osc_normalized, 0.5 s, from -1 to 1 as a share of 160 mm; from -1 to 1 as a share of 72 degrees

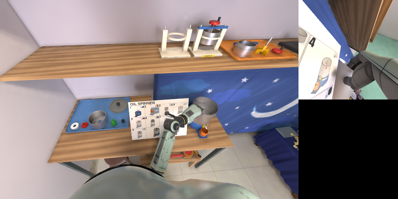R 336 -554 993, 3 -69 -72, 1 -72 69, 5, tips 20 46 148, 30 74 149, 9 66 150, -14 51 67. Base. Head -30 47. Camera 99 -41 1628, 59 -34 -73, -50 -86 0

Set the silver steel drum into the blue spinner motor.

[0.002, -0.002, -0.011, 0.014, -0.005, 0.000, 0.88, -0.011, -0.104, 0.033, 0.006, 0.043, 0.009, 0.006, 0.066, 0.031, 0.000, 0.000, 0.000, 0.000, 0.000, 0.000, 0.000, 0.000]
